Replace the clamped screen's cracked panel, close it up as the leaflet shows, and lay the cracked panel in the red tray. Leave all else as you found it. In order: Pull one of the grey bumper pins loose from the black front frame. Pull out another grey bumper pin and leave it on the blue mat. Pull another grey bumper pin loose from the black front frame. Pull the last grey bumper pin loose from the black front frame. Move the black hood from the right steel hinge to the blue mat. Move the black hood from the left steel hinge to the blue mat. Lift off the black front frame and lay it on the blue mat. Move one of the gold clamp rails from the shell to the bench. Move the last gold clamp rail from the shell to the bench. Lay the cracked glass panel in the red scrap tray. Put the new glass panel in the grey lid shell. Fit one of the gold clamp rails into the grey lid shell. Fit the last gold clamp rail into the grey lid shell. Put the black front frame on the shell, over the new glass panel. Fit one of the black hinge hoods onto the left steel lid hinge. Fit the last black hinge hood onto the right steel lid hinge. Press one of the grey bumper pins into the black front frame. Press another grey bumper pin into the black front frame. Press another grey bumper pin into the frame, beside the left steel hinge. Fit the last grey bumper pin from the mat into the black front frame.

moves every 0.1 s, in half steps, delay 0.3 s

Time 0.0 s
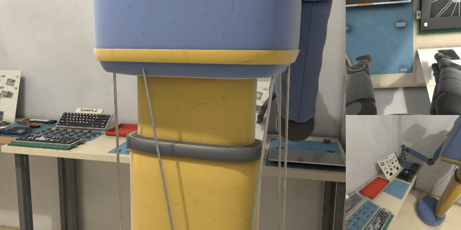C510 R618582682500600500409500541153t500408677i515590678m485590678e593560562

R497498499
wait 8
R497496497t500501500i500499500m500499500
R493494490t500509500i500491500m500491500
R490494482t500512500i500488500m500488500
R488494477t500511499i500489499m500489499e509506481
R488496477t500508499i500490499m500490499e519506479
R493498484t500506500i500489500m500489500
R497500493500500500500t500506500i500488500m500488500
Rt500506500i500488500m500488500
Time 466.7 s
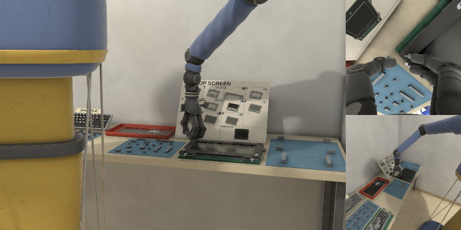C510 R521602688500600500540500408030t500473658i515525660m485526660e570448617

R501494497497498497500
R505492496491496495500
R509492496486494493500
R514494496481492491500
R511496495477490488500
R510496498477490486500
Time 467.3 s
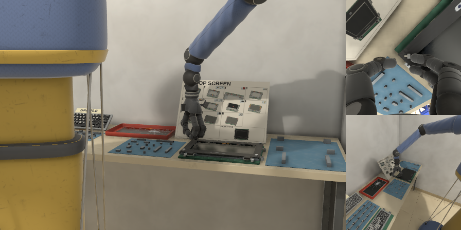C510 R522601687501600497541497409030t500473658i515525660m485526660e569448619

R507496497483494490500
R505496496
hold
hold
hold
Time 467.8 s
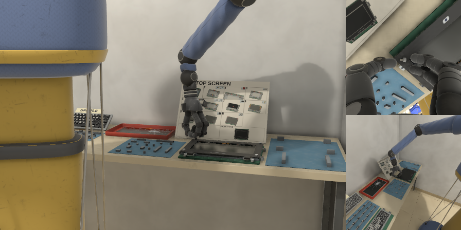C510 R526601686510598481546478414030t500473658i515525660m485526660e561449630

hold
hold
R500500496
R503502492
R503500492
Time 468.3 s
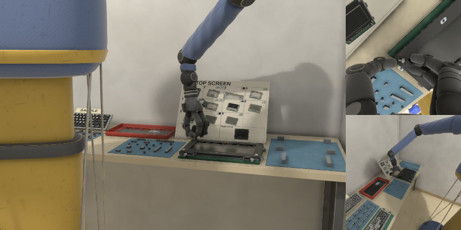C510 R526601686511597480546477414030t500473658i515525660m485526660e560449631

R501498493
R501496493
hold
R500496496
R500496496
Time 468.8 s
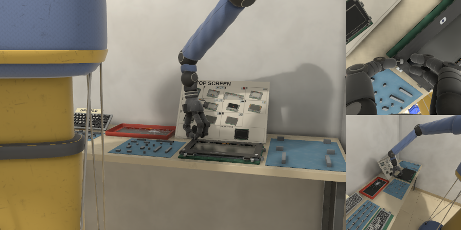C510 R527602685511597480546477414030t500473658i515525660m485526660e561449630

hold
hold
hold
hold
hold
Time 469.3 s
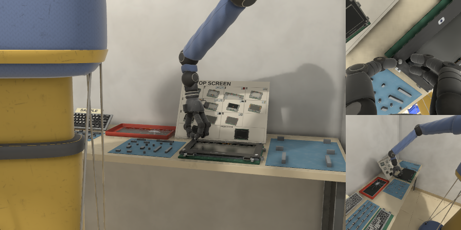C510 R527601684511597480546477414030t500473658i515525660m485526660e562449629

hold
hold
hold
hold
hold
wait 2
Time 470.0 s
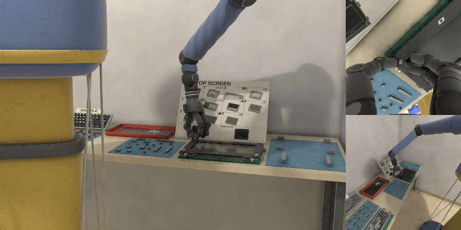C510 R527601684511597480546477414030t500473658i515525660m485526660e562449629

hold
hold
hold
hold
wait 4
R498496496
